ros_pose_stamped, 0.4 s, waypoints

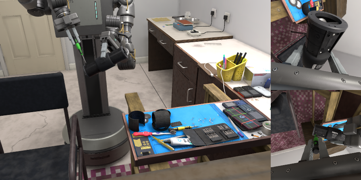R 489 -37 308, 43 32 -85, -26 94 22, 16. L 570 98 235, 72 -25 -65, 50 -46 74, 69. Camera 1620 47 611, -88 15 -46, 18 98 -3
right_pose: {position: {x: 0.4888, y: -0.0368, z: 0.3084}, orientation: {x: -0.103, y: 0.955, z: 0.140, w: 0.240}}
right_gripper: {position: 0.0156}
left_pose: {position: {x: 0.5704, y: 0.0979, z: 0.2348}, orientation: {x: 0.804, y: 0.420, z: 0.288, w: 0.307}}
left_gripper: {position: 0.0692}

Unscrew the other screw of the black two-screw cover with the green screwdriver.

right_pose: {position: {x: 0.4895, y: -0.0347, z: 0.3093}, orientation: {x: 0.345, y: 0.893, z: 0.248, w: 0.146}}
right_gripper: {position: 0.0000}
left_pose: {position: {x: 0.5699, y: 0.0980, z: 0.2358}, orientation: {x: 0.803, y: 0.420, z: 0.289, w: 0.308}}
left_gripper: {position: 0.0503}
